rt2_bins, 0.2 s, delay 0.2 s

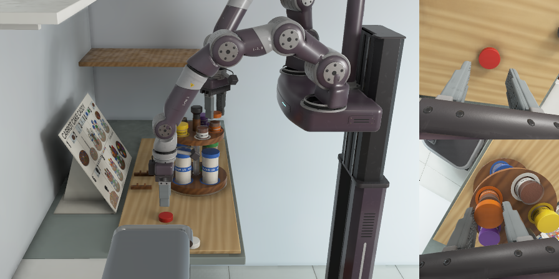R 364 -7 265, 0 1 -100, 70 72 1, 43. L 518 238 87, 1 0 -100, 2 100 0, 56. Base. Camera 436 1548 798, -3 -93 -37, -100 3 1

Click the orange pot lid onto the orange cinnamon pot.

0 128 128 123 128 128 128 167 128 128 128 128 128 128 102 128 128 128
